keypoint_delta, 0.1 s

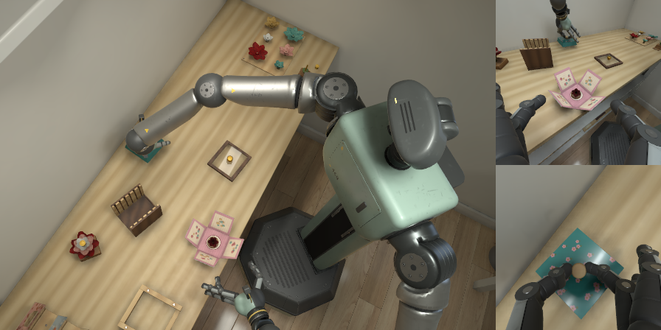R -224 1434 717, -12 87 49, 98 1 22, 15, tips 0 -17 144, 23 86 141, 0 16 146, -23 86 142. L 118 1303 204, -37 44 81, 91 0 42, 94, tips 0 57 145, 23 -103 129, 0 -55 147, -23 -99 133. Base. Camera 1494, 11 91 40, 99 -12 0

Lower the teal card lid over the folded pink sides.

R510478494512505492483504488t500515494i500496503m500477490r500501499 L500500500505500502497500498t500500500i500500500m500500500r500495496 B500500500
